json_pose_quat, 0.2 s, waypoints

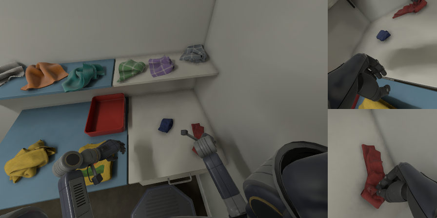R 332 -261 817, -6 6 -100, 68 -73 -8, 0, tips 14 41 125, 22 50 126, 4 50 126, -12 47 121, -27 49 110. L 349 172 851, 6 -7 -100, -64 76 -9, 23, tips 15 -28 124, 21 -66 125, 4 -66 125, -12 -66 121, -28 -68 109. Base. Head -10 52. Camera 110 -18 1490, 60 -10 -79, -17 -98 0
{"right": {"position": [0.332, -0.261, 0.817], "rotation": [0.036, -0.930, -0.366, 0.015], "gripper": 0.000, "thumb": [0.014, 0.041, 0.125], "index": [0.022, 0.050, 0.126], "middle": [0.004, 0.050, 0.126], "ring": [-0.012, 0.047, 0.121], "little": [-0.027, 0.049, 0.110]}, "left": {"position": [0.349, 0.172, 0.851], "rotation": [0.018, -0.342, 0.938, -0.042], "gripper": 0.023, "thumb": [0.015, -0.028, 0.124], "index": [0.021, -0.066, 0.125], "middle": [0.004, -0.066, 0.125], "ring": [-0.012, -0.066, 0.121], "little": [-0.028, -0.068, 0.109]}, "base": [0.000, 0.000, 0.000], "head": [-0.174, 0.906]}

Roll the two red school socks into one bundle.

{"right": {"position": [0.341, -0.271, 0.809], "rotation": [0.043, -0.923, -0.382, 0.018], "thumb": [0.021, 0.084, 0.099], "index": [0.018, 0.026, 0.113], "middle": [0.005, 0.037, 0.119], "ring": [-0.012, 0.047, 0.122]}, "left": {"position": [0.349, 0.172, 0.852], "rotation": [0.017, -0.344, 0.938, -0.042], "gripper": 0.024, "little": [-0.027, -0.068, 0.109]}}
